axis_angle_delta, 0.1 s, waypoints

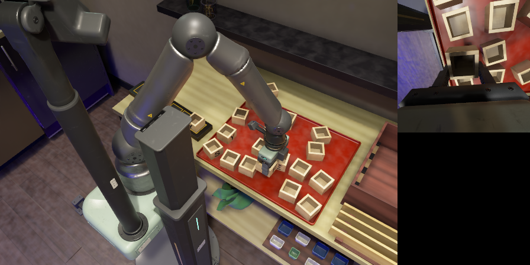R -273 -295 881, -1 -1 -100, -3 -100 1, 57. Base. Camera -509 296 1795, 44 -47 -76, -78 -62 -7

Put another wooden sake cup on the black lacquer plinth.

position: 1.9 -0.1 2.0; rotation: 0.09 -0.09 -0.99 3.6; gripper: 4.7
base: 0.0 0.0 0.0
